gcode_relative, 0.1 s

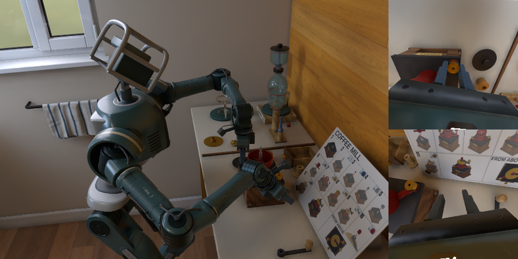R 589 -114 114, 52 38 -77, 60 -80 1, 43. L 433 96 118, 0 0 -100, -6 100 0, 26. Base. Camera 485 -1078 933, -17 85 -50, 98 17 -6

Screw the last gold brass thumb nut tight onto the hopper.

T2 G91 G1 X-0.1 Y0.0 Z0.0 A-0.2 B-0.3 C-11.5 S15.5
